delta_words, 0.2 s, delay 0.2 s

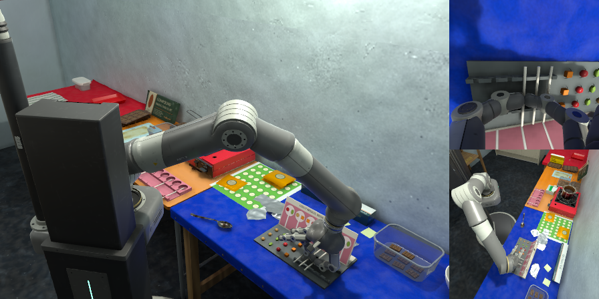R 283 896 933, -16 97 18, -64 -24 73, 0, tips 0 -12 158, 30 125 157, 0 9 161, -30 121 160. Base. Camera 917, 0 46 89, 100 1 0

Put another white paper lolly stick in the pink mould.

R up 11t500500498i500491507m500496498r500495504 B500500500
